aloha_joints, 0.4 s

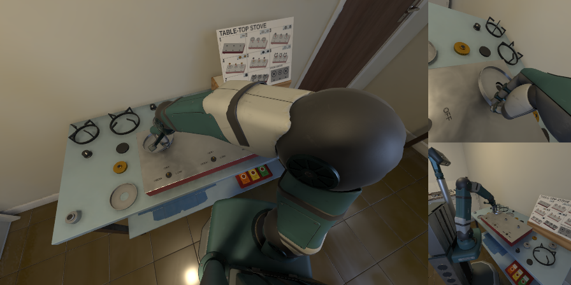R joints -58 10 116 24 0, 309 422 130, -7 -11 -99, 53 84 -13, 0, tips 15 41 124, 21 51 126, 3 53 125. Torso joints 479. Base. Camera 9 183 658, 54 8 -84, 14 -99 0
[-1.007, 0.175, 2.027, 0.425, 0.002, 0.00, 0.015, 0.041, 0.124, 0.021, 0.051, 0.126, 0.003, 0.053, 0.125, 0.479, 0.000, 0.000, 0.000]

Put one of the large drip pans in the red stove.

[-1.005, 0.136, 2.130, 0.285, 0.002, 0.00, 0.020, 0.068, 0.112, 0.019, 0.031, 0.116, 0.005, 0.043, 0.119, 0.479, 0.000, 0.000, 0.000]
